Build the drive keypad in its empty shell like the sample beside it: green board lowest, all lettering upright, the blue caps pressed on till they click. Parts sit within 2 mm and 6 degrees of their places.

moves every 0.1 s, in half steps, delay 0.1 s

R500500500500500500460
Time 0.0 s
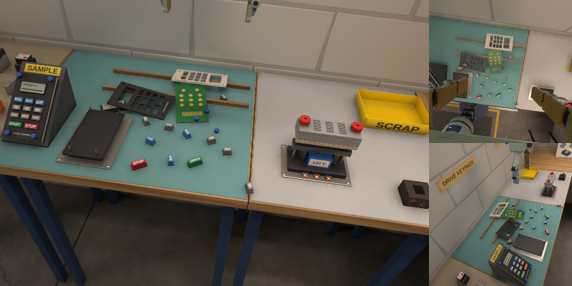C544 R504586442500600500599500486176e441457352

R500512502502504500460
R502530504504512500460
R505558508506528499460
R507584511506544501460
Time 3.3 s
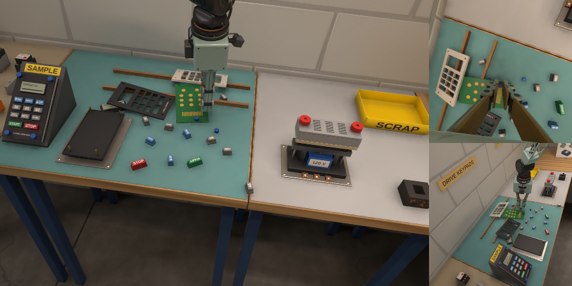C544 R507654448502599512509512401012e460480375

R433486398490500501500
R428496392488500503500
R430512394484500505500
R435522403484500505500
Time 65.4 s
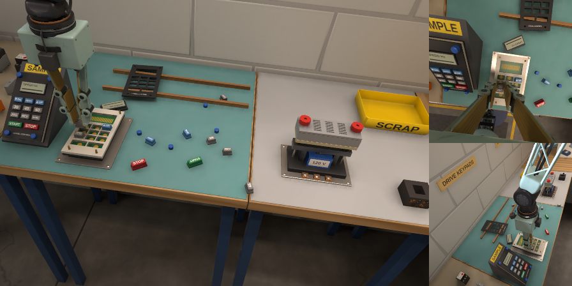C544 R425646419501600500599499486021e411456365

hold
R500514500
R500528502
R500532502
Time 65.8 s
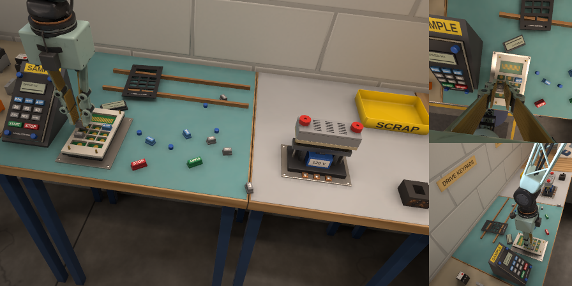C544 R425646418500600500599500486021e412457366

R500524498
hold
R500504500
hold
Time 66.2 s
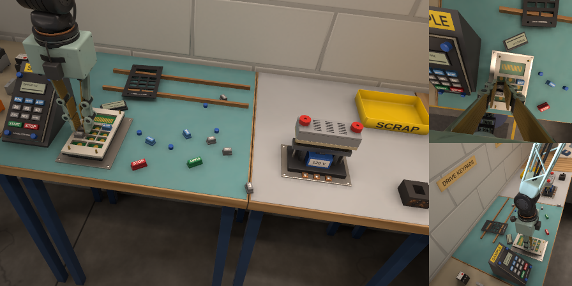C544 R425652419500600500599500486021e413460370

hold
R500500500
hold
hold
hold
R500500500500500500510
R500500500500500500506
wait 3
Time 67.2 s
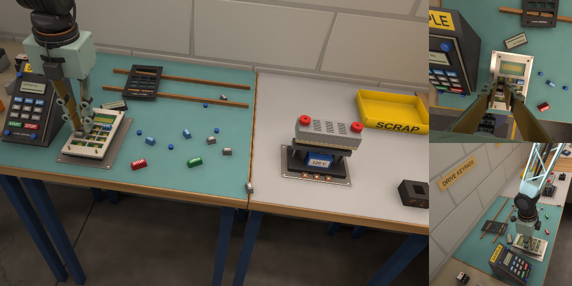C544 R425652419500600500599500486021e413460370

hold
hold
R500486500
R502468500500500500506
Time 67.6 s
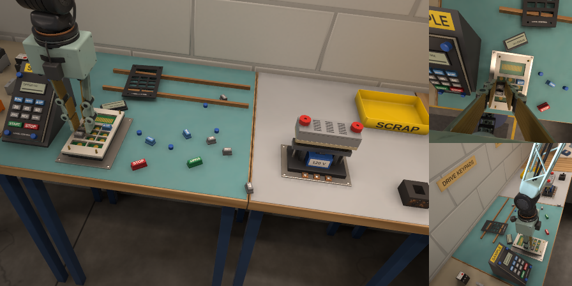C544 R425652419500600500599500486027e413460370

R524460502500506500500
R555468507500514500500
R587482512500524500500
R608492512500534500500
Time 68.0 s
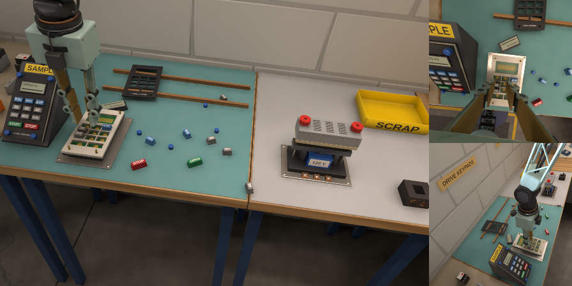C544 R430645419500600500598500482033e415456364

R618500514500544500500
R620500513498548498500
R620500513500552496500
R618502514500552496500
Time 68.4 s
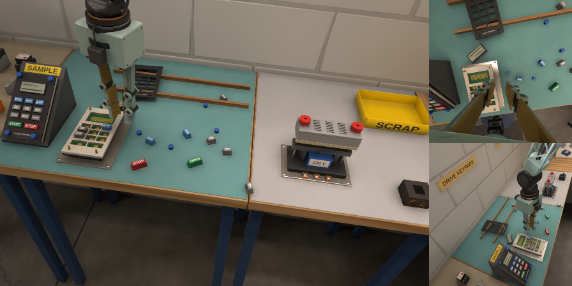C544 R454643422498600500588502453033e429459364

R619502511500550496500
R618508516500548496500
R608522514499542494500
R593540510499534494500
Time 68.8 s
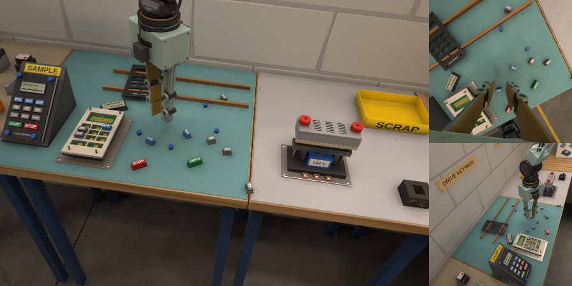C544 R477644424498600500568501427033e444465365

R563548508501522494500
R530544503501512494500
R508526501501506494500
R500512502502502496500
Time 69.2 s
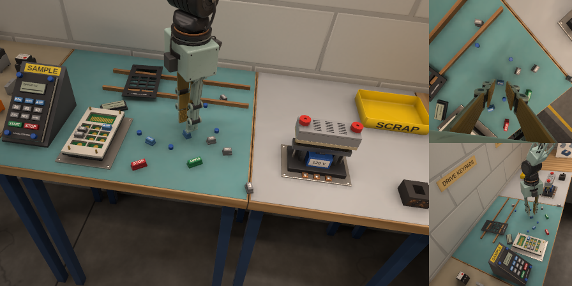C544 R494652426498600499550500413033e454473369

hold
R498500500
hold
R500508500
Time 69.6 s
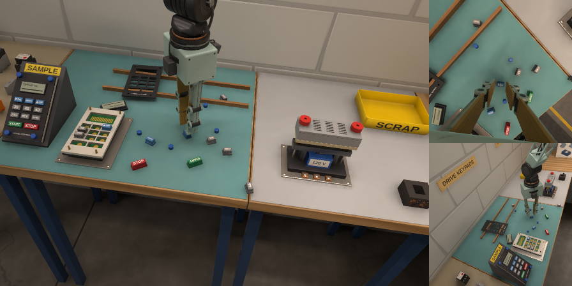C544 R494654426500600500549500413033e454473370

R500520500
R500524500
R500520500500500500483
R500512500
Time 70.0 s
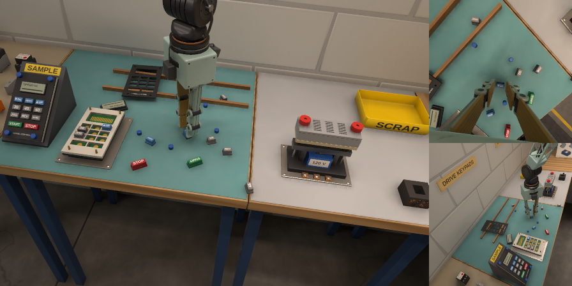C544 R494657426500600500549500413033e455475372

hold
hold
hold
R498484500500500500494
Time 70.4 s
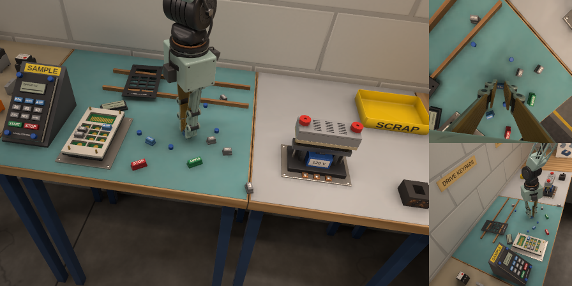C544 R494659426500600500549500413021e456476372

R496462500500498500500
R482440500500492500500
R464430499500482500500
R432440498498470500500
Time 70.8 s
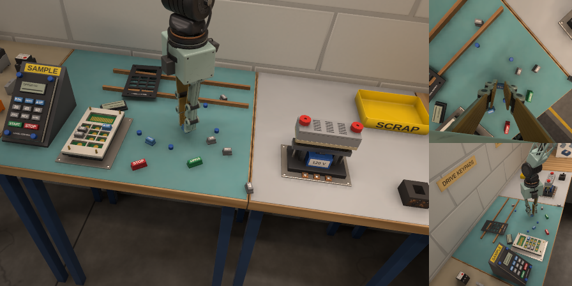C544 R493651426500600501551500414021e452471369

R407460496498462500500
R391484496498456502500
R385496494498452502500
R383502496498450504500
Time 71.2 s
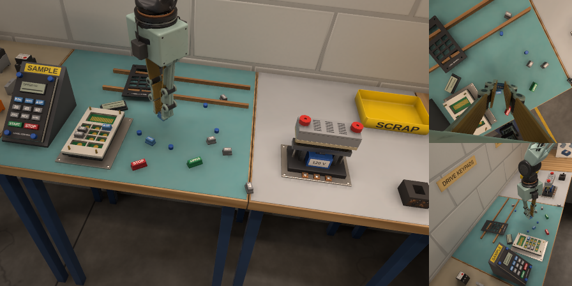C544 R474642425502600500572499431021e438462364

R383502496498450504500
R385500494498452504500
R385502494498454504500
R389506496499460506500
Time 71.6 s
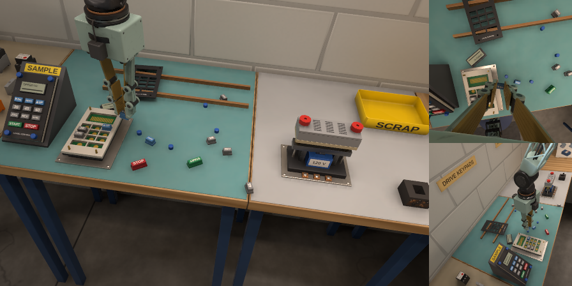C544 R453642425502600500590498457021e424458364

R397508497499468506500
R421514497501480506500
R450520498500490504500
R478516498
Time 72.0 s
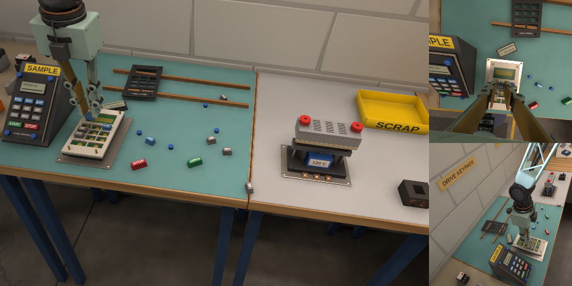C544 R430643424502600500599498483021e412457366

hold
hold
R502502502
hold
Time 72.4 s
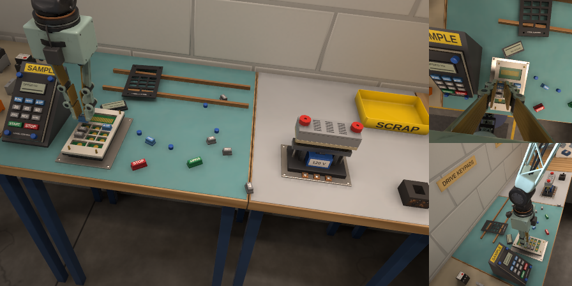C544 R425645424500600500599500486021e412458367

hold
R500514500
R500528500500498500500
R500532500
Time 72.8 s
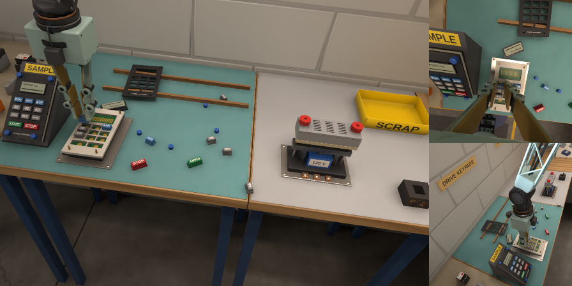C544 R426646424500600500599500486021e412458369

R500522500
R500512500
hold
hold
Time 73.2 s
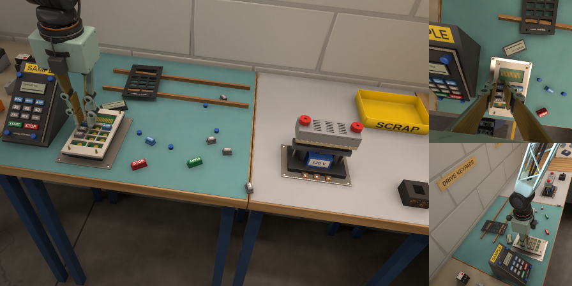C544 R426651424500600500599500487021e413461373

hold
R500500500500500500510
R500500500500500500506
hold
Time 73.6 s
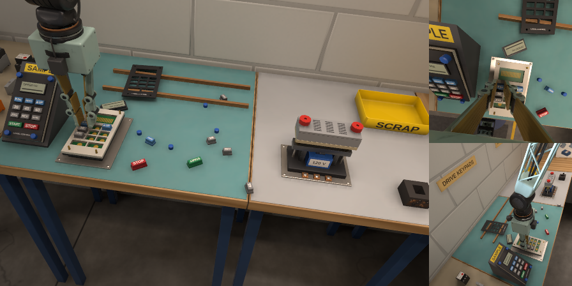C544 R426652424500600500599500487021e413461373

hold
R500490500
R500470500
R518460498500510500506
